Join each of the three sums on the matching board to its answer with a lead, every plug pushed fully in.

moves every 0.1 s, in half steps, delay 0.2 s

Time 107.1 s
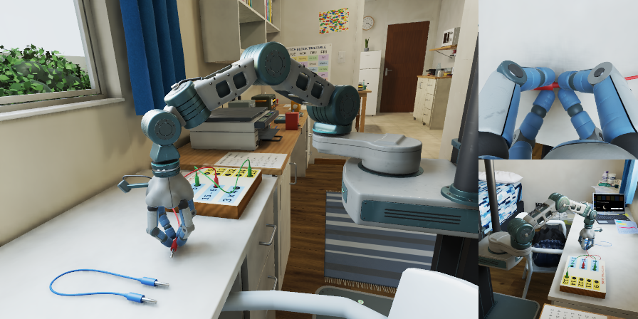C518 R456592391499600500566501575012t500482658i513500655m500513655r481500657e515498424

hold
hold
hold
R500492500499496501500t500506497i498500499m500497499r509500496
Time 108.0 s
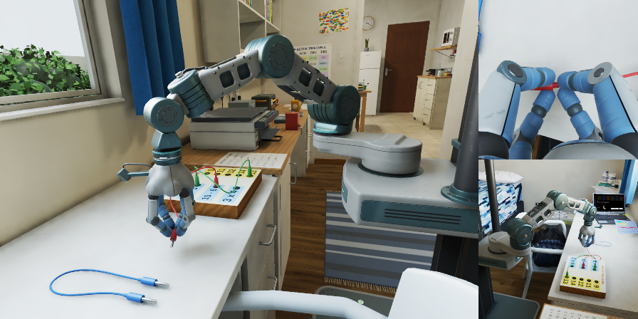C518 R456584393494600498559506581011t500482657i512500654m500512655r481500657e521493429

R504448544498470523500
R504450544498470523500
R505450542498468523500
R505448545498468523500
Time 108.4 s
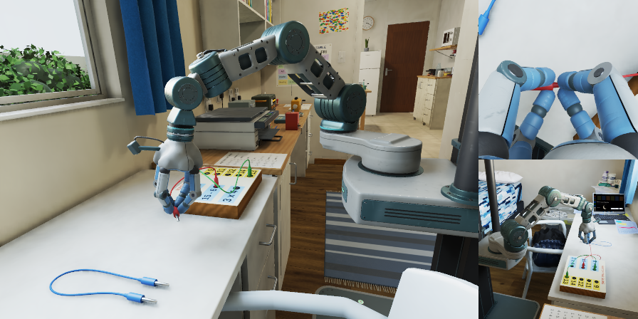C518 R457573401478597492537516591011t500482657i512500654m500512655r481500657e533484439

R504448544498470523500
R504450544497470521500
R505454545498470523500
R505458548500470524500
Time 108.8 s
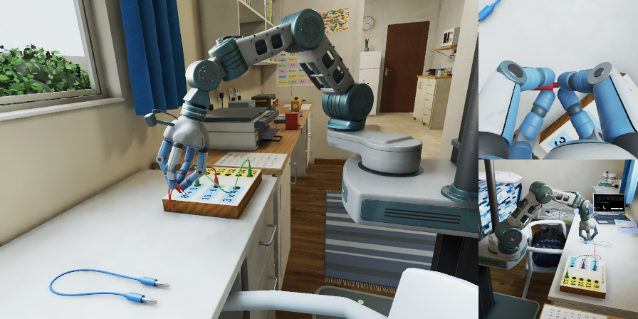C518 R457562410465592484511521597011t500482657i512500654m500512655r481500657e544477449

R505464551500470524500
R506470554501470525500
R504476558503472527500
R506482559504472528500
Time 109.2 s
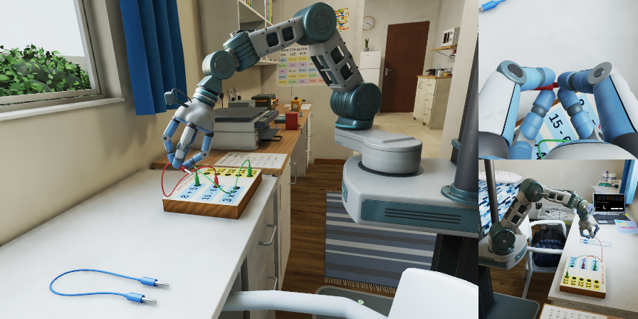C518 R458553421453584474485521597011t500482657i512500654m500512655r481500657e554473458

R507490561506474529500
R509494565506476529500
R508496566506476529500e530512535
R508500566509476529500
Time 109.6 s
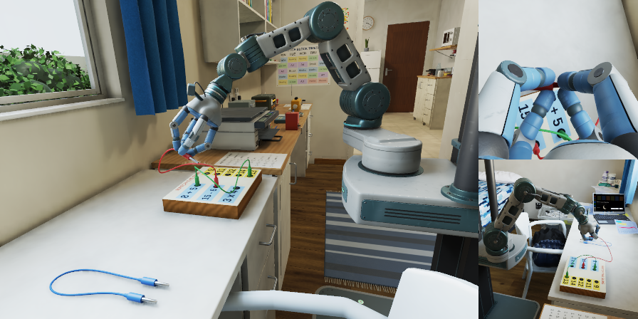C518 R458549432443576467465513593011t500482657i512500654m500512655r481500657e561472464

R510502566510478531500
R508502566509480532500
R509502568510480533500
R509502568512480532500
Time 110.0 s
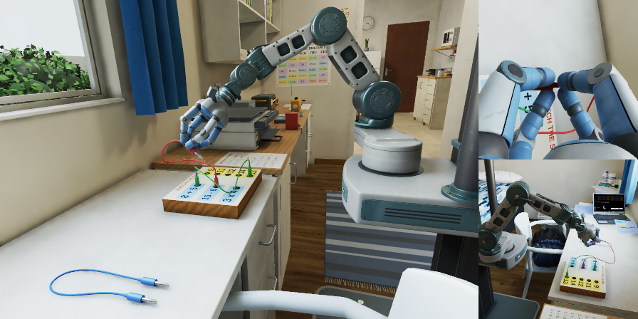C518 R460549445434564461448498585011t500482657i512500654m500512655r481500657e566475472

R509502565512482532500
R508502566513484533500
R509502568513486533500
R510502566513486533500
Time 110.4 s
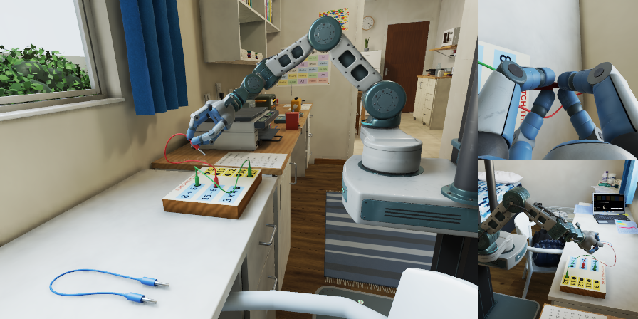C518 R461548460426550456439477576011t500482657i512500654m500512655r481500657e567479481

R509506565514484535500
R507512563513486536500e496568558
R507528561513488536500
R508546556513490533500
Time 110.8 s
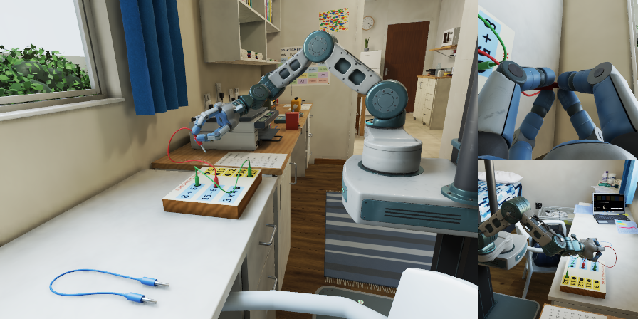C518 R463549476419533451441451564011t500482657i512500654m500512655r481500657e567491495

R506558544511492529500
R504564531510494522500
R504562517506498514500
R500556508
